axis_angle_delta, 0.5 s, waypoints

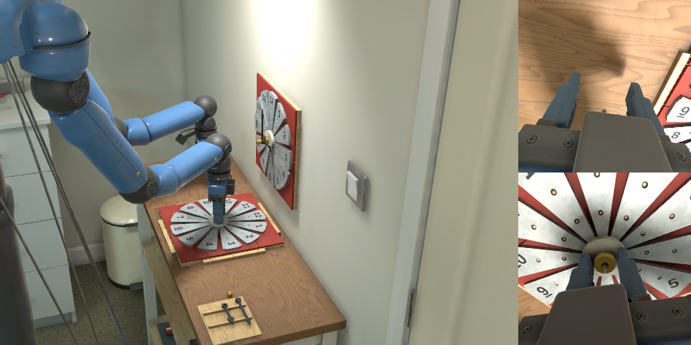R 490 85 51, 0 0 -100, -41 -91 0, 33. L 526 347 62, 0 0 -100, 0 -100 0, 59. Base. Camera 23 -1550 1106, 30 83 -47, 94 -33 1

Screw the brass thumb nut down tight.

right position: -0.2 0.2 0.0; rotation: 0.00 0.00 1.00 67.0
left position: 0.0 0.0 0.0
base: 0.0 0.0 0.0
